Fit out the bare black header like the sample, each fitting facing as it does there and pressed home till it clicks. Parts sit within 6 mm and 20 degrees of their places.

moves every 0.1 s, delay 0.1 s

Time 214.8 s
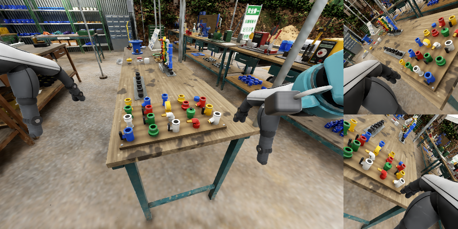C537 R543551302500600500505500600096t515488623i521606624m504606625e612521273 L442538307500600500495500400096t515512623i521394624m504394625e376518262 E503537

hold
B500502499
B501509496
B503517491
B505526486
B506534483
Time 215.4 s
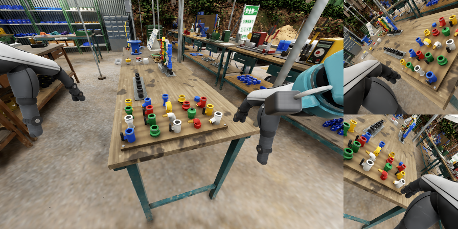C537 R543551302500600500505500600096t515488623i521606624m504606625e613521273 L442538307500600500495500400096t515512623i521394624m504394625e377518261 E503537

B507542479
B509548475
B510553472
B511558470
B512562468
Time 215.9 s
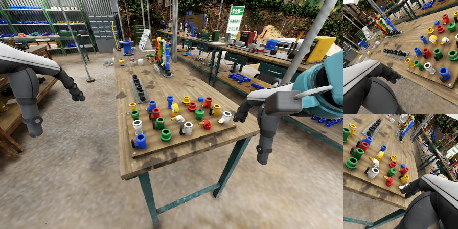C537 R543551302500600500505500600096t515488623i521606624m504606625e615521273 L442538307500600500495500400096t515512623i521394624m504394625e378518260 E503537

B512565467
B513567466
B513568465
B513567465
B512566466
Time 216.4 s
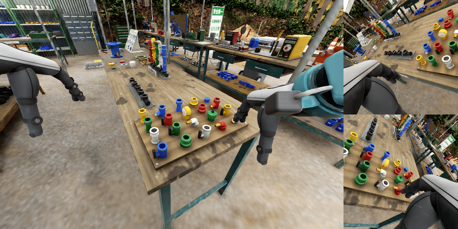C537 R543551302500600500505500600096t515488623i521606624m504606625e615521273 L442538307500600500495500400096t515512623i521394624m504394625e379518259 E503537

B512563467
B511559469
B510555472
B509550475
B508543478
